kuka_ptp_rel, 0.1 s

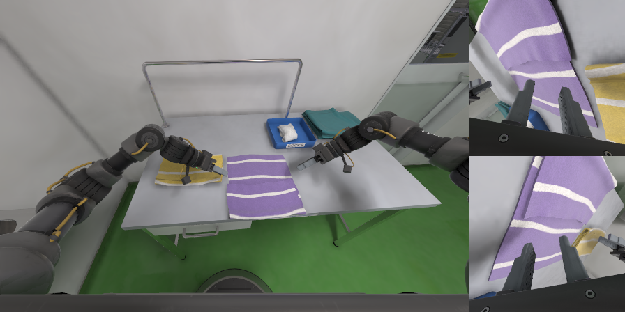R joints 80 53 -89 84 -59 36 83, 540 -279 896, -6 72 -69, -67 48 56, 32. L joints 55 30 -52 101 -71 -5 110, 515 50 890, 5 -72 -69, 58 58 -57, 32. Torso joints 708. Base. Head 0 47. Camera 130 0 1403, 68 0 -73, 0 -100 0

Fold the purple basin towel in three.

R: PTP_REL {A1 1.29, A2 -1.31, A3 -1.30, A4 -1.15, A5 -0.58, A6 -0.39, A7 -3.10}
L: PTP_REL {A1 1.99, A2 -0.76, A3 -1.80, A4 -2.07, A5 -0.39, A6 0.69, A7 -3.36}
